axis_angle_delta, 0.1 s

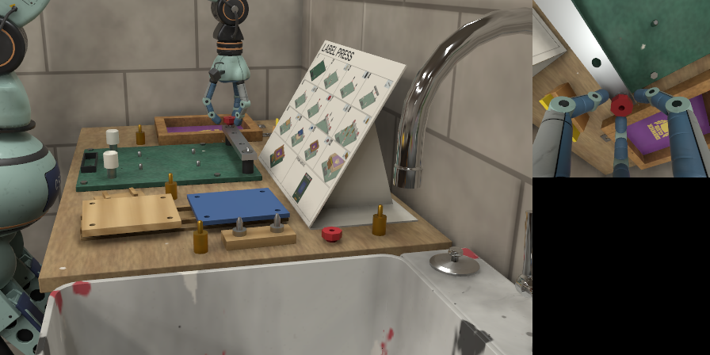R 463 46 78, -1 1 -100, -49 87 1, 40, tips 0 -28 146, 25 14 146, -24 14 146. Base. Camera 239 -1384 391, 20 93 -30, 98 -21 1

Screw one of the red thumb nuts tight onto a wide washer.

position: 0.0 0.0 0.0; rotation: -0.01 -0.02 1.00 27.5; gripper: 4.0; thumb: 0.0 0.0 0.0; index: -0.1 0.0 0.0; middle: 0.0 0.0 0.0
